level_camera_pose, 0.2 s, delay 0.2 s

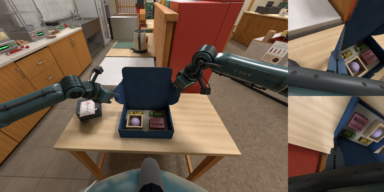R 160 342 408, -16 95 27, -80 3 -59, 2. L -136 359 415, 46 67 58, 77 3 -64, 2. Base. Camera 536, 0 66 75, 100 0 0
R540586352484595527420503441002 L466590354546567558577503436002 B500500500

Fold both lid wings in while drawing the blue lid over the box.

R535587347495592539401501484000 L471594348517561577597503476000
